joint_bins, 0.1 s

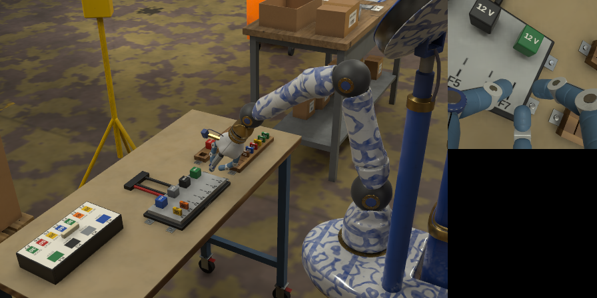R joints -16 8 -14 119 -2 20 95, 557 18 85, 54 -2 -84, 0 -100 2, 23, tips 0 -20 146, 17 10 146, -17 10 146. Torso joints 422. Base. Camera -268 1288 1023, 46 -73 -50, -86 -51 -3

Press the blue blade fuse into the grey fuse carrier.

144 128 131 128 146 129 100 43 128 128 128 128 128 128 128 128 128 128 128 128 128
